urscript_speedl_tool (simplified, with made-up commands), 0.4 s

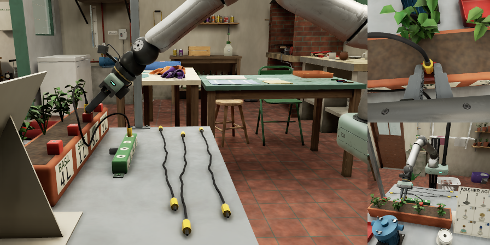R -267 188 960, -71 70 -2, -3 0 100, 15. Base. Camera 316, 0 24 97, 100 1 0

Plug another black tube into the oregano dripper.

speedl(in_tool([0.000, -0.001, -0.011, 0.00, -0.01, 0.00]), a=5)
rq_move(194)
set_base([0.000, 0.000, 0.000])
